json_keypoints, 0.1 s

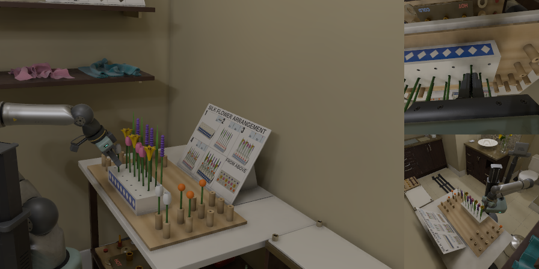R 325 -133 111, 37 -38 -85, 72 70 0, 3. Camera -920 -733 670, 93 21 -31, 24 -97 4
{"arm": {"points": [280.6, -87.2, 212.9, 316.6, -141.1, 111.2, 333.3, -124.9, 111.2]}}

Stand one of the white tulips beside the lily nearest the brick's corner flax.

{"arm": {"points": [280.7, -87.1, 203.0, 317.8, -139.9, 101.4, 332.2, -126.0, 101.4]}}
